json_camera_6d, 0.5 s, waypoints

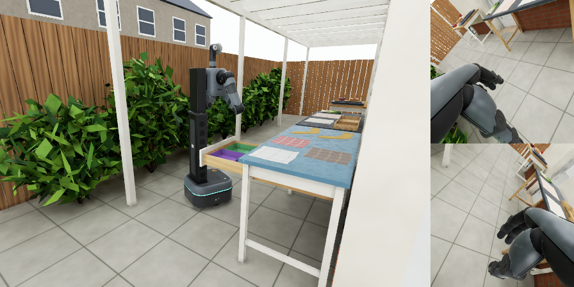R 193 -373 2390, -1 96 28, 73 -18 66, 44, tips 17 16 124, 26 77 125, 6 77 125, -15 77 121. L 120 -525 2690, -1 96 29, -88 13 -46, 96, tips 17 13 122, 29 -106 123, 6 -107 125, -18 -107 121. Base. Camera 1297, 1 -96 -29
{"right": {"position": [0.193, -0.373, 2.390], "rotation": [-0.689, -0.210, 0.694, 0.725, -0.183, 0.664], "gripper": 0.044, "thumb": [0.017, 0.016, 0.124], "index": [0.026, 0.077, 0.125], "middle": [0.006, 0.077, 0.125], "ring": [-0.015, 0.077, 0.121]}, "left": {"position": [0.120, -0.525, 2.690], "rotation": [0.482, 0.255, -0.838, -0.876, 0.130, -0.465], "gripper": 0.096, "thumb": [0.017, 0.013, 0.122], "index": [0.029, -0.106, 0.123], "middle": [0.006, -0.107, 0.125], "ring": [-0.018, -0.107, 0.121]}, "base": [0.000, 0.000, 0.000]}

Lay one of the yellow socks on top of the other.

{"right": {"position": [0.193, -0.373, 2.389], "rotation": [-0.689, -0.211, 0.694, 0.725, -0.184, 0.664], "gripper": 0.044, "thumb": [0.017, 0.017, 0.124], "index": [0.026, 0.077, 0.125], "middle": [0.006, 0.077, 0.125], "ring": [-0.015, 0.077, 0.121]}, "left": {"position": [0.120, -0.525, 2.689], "rotation": [0.483, 0.257, -0.837, -0.876, 0.131, -0.465], "gripper": 0.096, "thumb": [0.017, 0.013, 0.122], "index": [0.029, -0.106, 0.123], "middle": [0.006, -0.107, 0.125], "ring": [-0.018, -0.107, 0.121]}, "base": [0.162, -0.023, -0.297]}
